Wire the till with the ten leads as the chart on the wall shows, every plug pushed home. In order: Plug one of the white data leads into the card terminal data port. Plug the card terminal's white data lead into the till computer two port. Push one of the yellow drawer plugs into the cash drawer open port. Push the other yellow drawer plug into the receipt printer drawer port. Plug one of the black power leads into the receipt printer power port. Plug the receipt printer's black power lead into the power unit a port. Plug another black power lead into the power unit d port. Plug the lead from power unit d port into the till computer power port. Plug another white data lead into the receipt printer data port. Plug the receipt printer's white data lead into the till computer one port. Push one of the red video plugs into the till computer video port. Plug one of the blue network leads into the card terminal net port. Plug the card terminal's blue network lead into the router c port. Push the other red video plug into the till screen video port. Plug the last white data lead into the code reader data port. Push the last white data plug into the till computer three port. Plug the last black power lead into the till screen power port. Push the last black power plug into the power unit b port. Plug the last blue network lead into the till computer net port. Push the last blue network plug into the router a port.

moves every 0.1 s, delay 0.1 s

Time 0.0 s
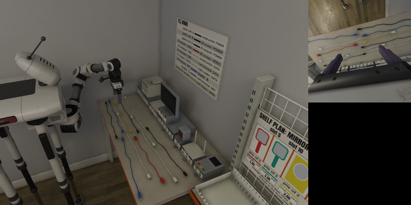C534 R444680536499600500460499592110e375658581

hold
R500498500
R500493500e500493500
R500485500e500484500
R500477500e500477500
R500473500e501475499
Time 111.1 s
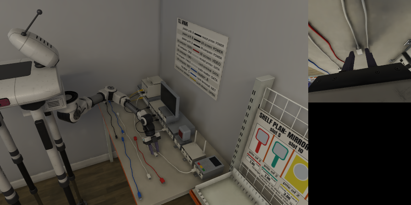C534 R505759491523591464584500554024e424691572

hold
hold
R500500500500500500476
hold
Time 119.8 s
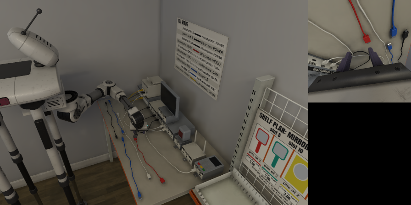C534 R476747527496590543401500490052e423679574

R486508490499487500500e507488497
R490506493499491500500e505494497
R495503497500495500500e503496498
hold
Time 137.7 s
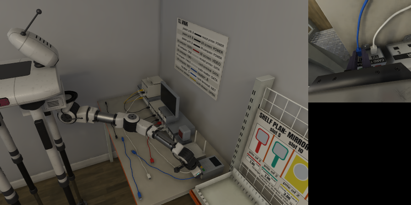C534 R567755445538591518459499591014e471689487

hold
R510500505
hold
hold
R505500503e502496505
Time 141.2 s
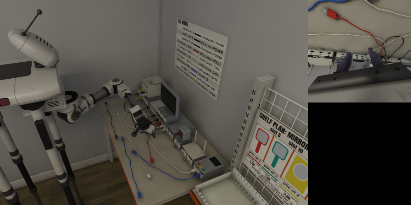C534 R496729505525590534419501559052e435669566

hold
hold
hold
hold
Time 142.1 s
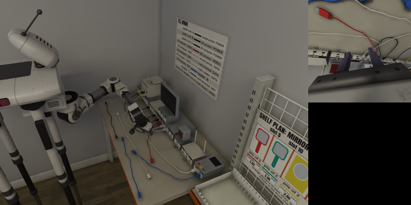C534 R494728506524591534418500557052e435669564

B502472499
B503467499
B503462500
B503459499
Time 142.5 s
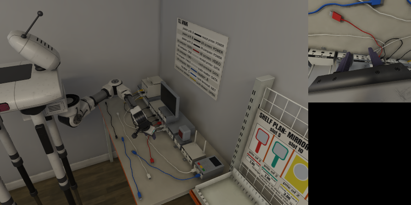C534 R500728495524591534418500557052e442669553

B503457499
B504456499
B504455500
B504456499
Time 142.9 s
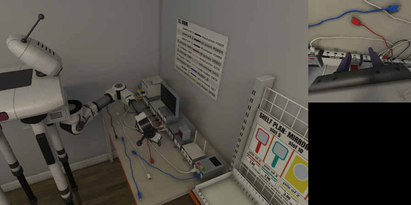C534 R508728480524591534418500557052e451669537

B503458499
B503462499
B502466500
B502471499
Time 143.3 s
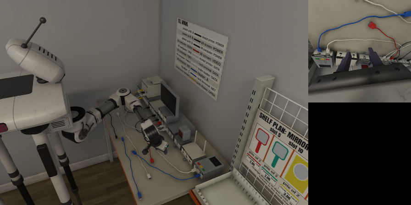C534 R516728465524591535418500557052e458669523

B502476499
B502482500
B501488500
hold
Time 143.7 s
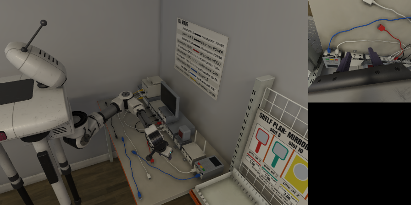C534 R521728456524591535418500558052e462669516

hold
hold
hold
hold
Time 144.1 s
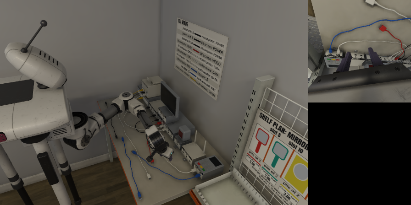C534 R521728456524591534418500558052e462669516

hold
R490504508500493500500e494487503
R479509516500486500500e489483505
R472511522500481500500
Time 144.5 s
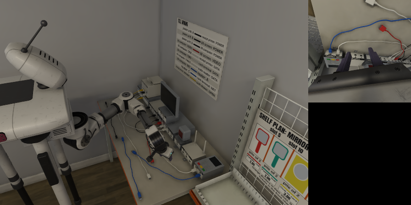C534 R519729458522591536415500553052e460665517

R470512522500480500500e484502510
R470513522500479500500e482493511
R470513522500479500500e482488509
R469513522500479501500e480496511
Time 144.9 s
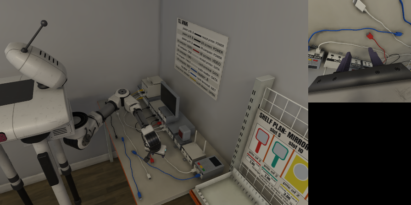C534 R507734467512591540404501527052e453663521

R469513522500479501500e479505512
R469513522500479500500e477507512
R470512522500479500500e475507512
R470512521500479500500e474508511
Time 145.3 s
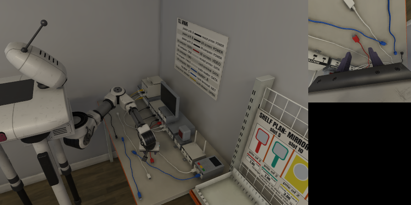C534 R495739476499591542400500498052e444665525

R470513521500479500500e474508510
R470514521500480500500
R471514520500480500500
R475515517500482501500
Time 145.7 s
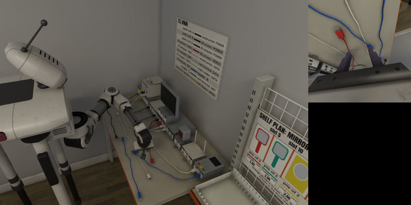C534 R483745484488591540405501469052e432669530

R480513514500485501500
R485510510500489500500
R490507507500492500500
R494504503
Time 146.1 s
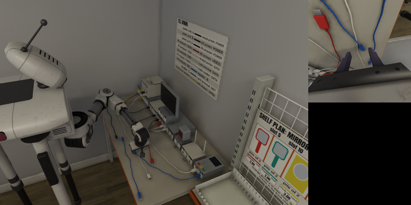C534 R475749490480591537413500451052e425672531

hold
hold
hold
hold
R498506504500499500477
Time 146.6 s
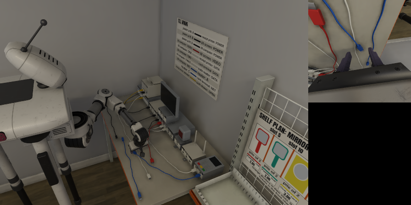C534 R474750490479591536414500450052e425672531

R495512509500498500500e491501502
R493516510e491504501
R494515509e492505501
R496513506e495503501
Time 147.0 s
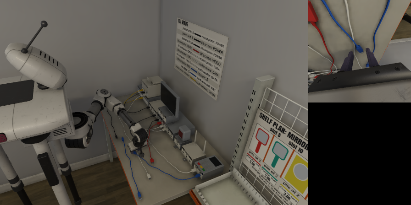C534 R472756493478591536415500448029e421674532

R497511505e496502501
R498508504
R498505503
R499503501
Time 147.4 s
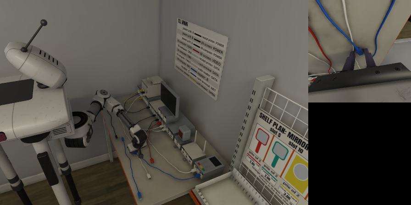C534 R471759495478591536415500448029e420675532

hold
hold
R500500500500500500471
hold
hold
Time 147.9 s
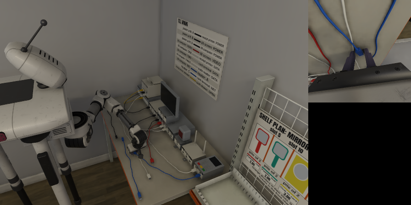C534 R471759495478591536415500448021e420675532

hold
hold
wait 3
R504489499500503500500
R509479497500506500500
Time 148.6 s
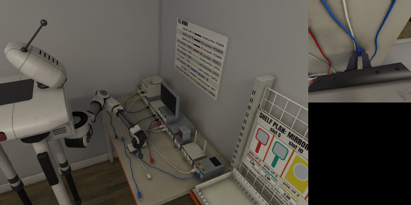C534 R471759495478591536415500448014e420674532

R516474495500512500500
R522476494500517500500
R527482491500520500500
R529488487500520500500e525489494
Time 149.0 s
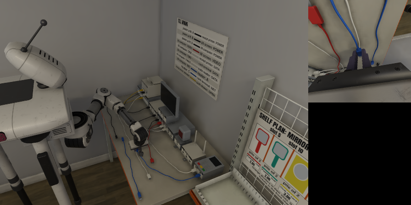C534 R478749493485591539406500465014e425669531

R530494485500520500500e527493493
R531498484500520500500e527496493
R531500484500520499500e527499491
R531501483500520499500e525498492
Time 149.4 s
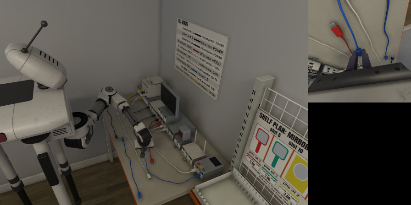C534 R490747487496591542400500492014e436667528

R531502483500520499500
R531501483500520500500
R531501483500519500500
R531501483500520500500
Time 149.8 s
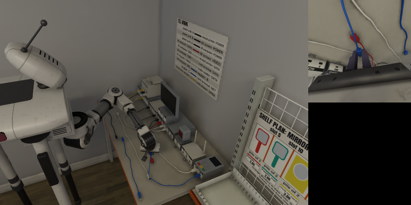C534 R502748480508591541402500520014e446667525

R531501483500520500500e519499491
R530501482500520499500e518497490
R530501482500520499500e517497490
R530502482500520500500e515500492
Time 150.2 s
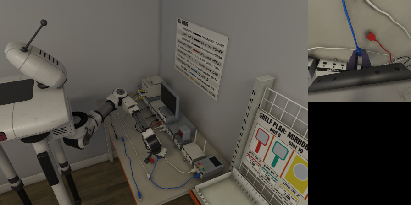C534 R515748473520591538411500546014e453666521

R532501484500520500500e515500491
R532502485499519500500e513501492
R532503488499519500500e511502493
R533505492500520499500e508502495
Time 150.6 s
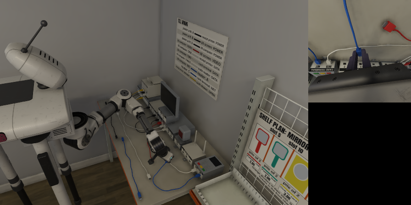C534 R527749466529591531427500568014e459667517

R532508498500520499500e505504497
R531509503500520499500e502505499
R528508507500518500500e500506501
R525509508500516500500e501505500
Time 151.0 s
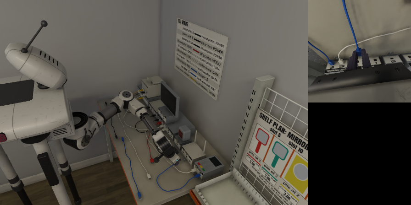C534 R540752466536591522449500586014e461669517

R520507508500511500500
R516505507
R511503505
R508502503
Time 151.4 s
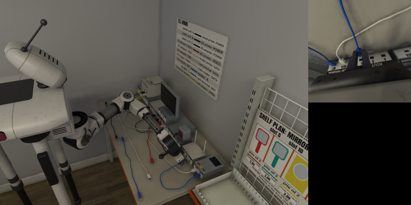C534 R548755469539591517460500592014e462670516

hold
hold
hold
R500499501500501500500
hold
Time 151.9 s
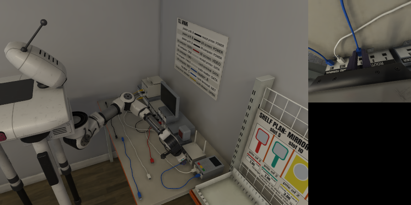C534 R549755469539591517460500592014e462671516

R500500500
hold
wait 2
R504500498501499498500
R507501497502499496500
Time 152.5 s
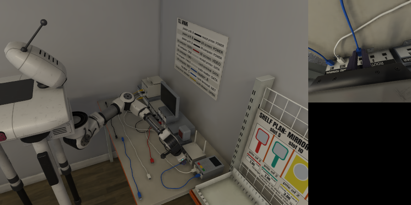C534 R550755469539591517461500592014e462671516

R508501498
R507500502
R507499503
R506500503
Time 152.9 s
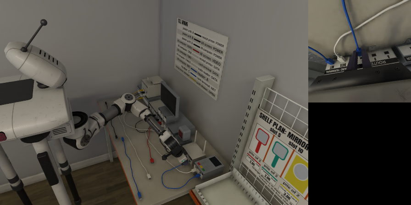C534 R553755469542589518460500592014e464672515

R506500502e503497497
R507500503
R509500503
R510500504
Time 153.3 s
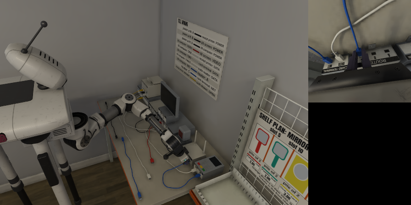C534 R555755470541589519460500592014e465671514

R511500504501500498500
R512500505
R511500504501501497500
hold
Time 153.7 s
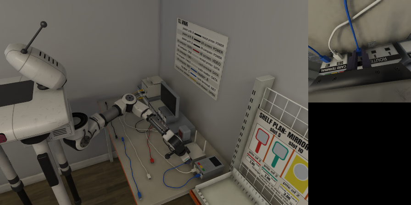C534 R556755471541589519460499592014e465672513

hold
R505500501
R501500500500500497510
hold
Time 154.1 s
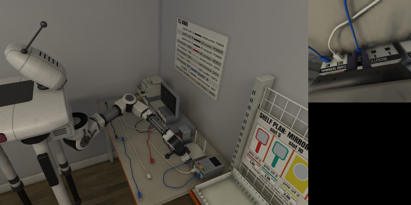C534 R556755471542589519460499592014e465672514

R501500499
hold
hold
hold
